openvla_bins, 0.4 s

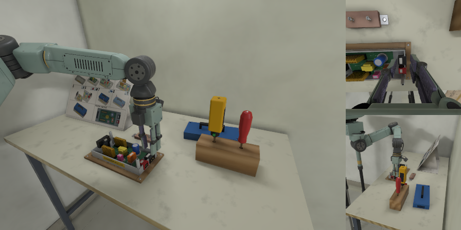R -77 101 516, 3 90 44, 88 19 -45, 33. Base. Camera 1182, -3 -90 -43

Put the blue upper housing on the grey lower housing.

184 93 155 130 204 166 69 128 128 128
